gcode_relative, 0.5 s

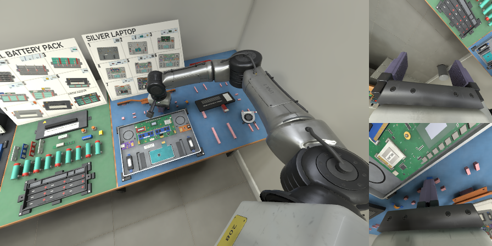R 555 -269 20, 0 1 -100, 82 57 1, 0. L 511 403 334, 0 0 -100, 0 -100 0, 94. Base. Head -48 62. Camera 203 -48 612, 32 -35 -88, -74 -67 0

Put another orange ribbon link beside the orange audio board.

T1 G91 G1 X6.0 Y-7.2 Z0.0 A0.0 B-0.1 C10.6 S0.0
